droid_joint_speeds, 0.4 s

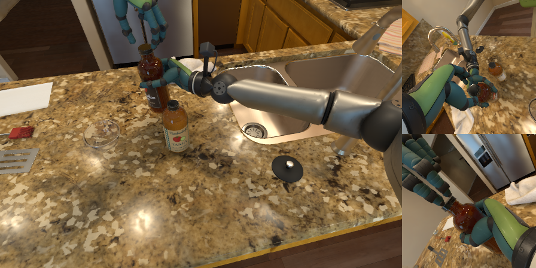R joints 76 24 -91 84 114 1 49, 620 135 167, -14 98 -15, 99 14 0, 45, tips 15 13 123, 20 73 125, 4 72 125, -13 76 121, -28 82 109. L joints 100 23 -81 50 126 -96 -72, 621 116 269, 1 -1 -100, 30 95 0, 42, tips 16 -17 124, 25 -75 125, 6 -74 125, -10 -42 59, -21 -40 53. Head -2 50. Camera 127 -3 517, 64 -2 -77, -3 -100 0

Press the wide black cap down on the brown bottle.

[-0.19, -0.15, 0.32, -0.21, -0.10, -0.23, -0.11, 0.69, 0.000, 0.000, 0.000, 0.000, 0.000, 0.000, 0.000, 0.000, 0.000, 0.000, 0.000, 0.000, 0.000, 0.004, -0.001, 0.06, 0.66, 0.07, 0.92, -0.03, 0.27, 0.73, 0.55, -0.002, -0.003, 0.000, 0.000, 0.000, 0.000, 0.000, 0.000, 0.000, 0.000, 0.003, 0.012, 0.000, -0.001, 0.010, 0.00, 0.00]
